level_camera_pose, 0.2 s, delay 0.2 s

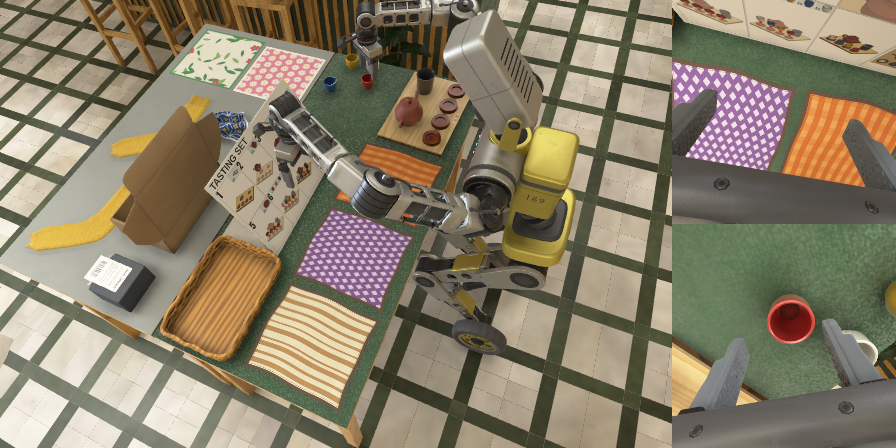R 5 1103 1285, 0 100 0, -49 0 87, 65. L -187 966 774, 0 100 0, 41 0 91, 110. Base. Camera 1186, -8 85 52, 100 10 0
R501776571500600500451500587065 L453742443500600500541500591110 B500500500

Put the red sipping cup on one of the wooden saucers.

R500783573500600500451500587065 L453741443
